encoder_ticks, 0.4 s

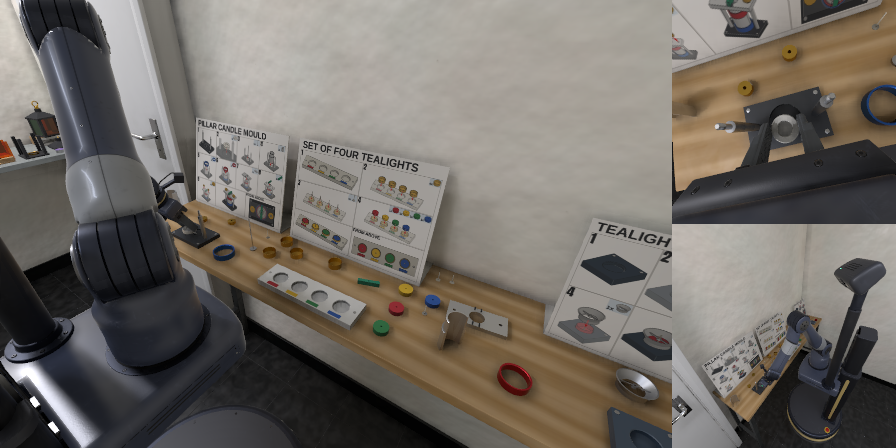R joints -64 46 101 -58 33 -67, 350 355 48, 51 -1 -86, 1 -100 2, 38. Torso joints 506. Base. Camera -91 -452 535, 73 46 -51, 54 -84 1
1322,2566,3201,1383,2426,1285,38,506,0,0,2048

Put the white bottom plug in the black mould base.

1333,2578,3194,1372,2418,1286,0,506,0,0,2048
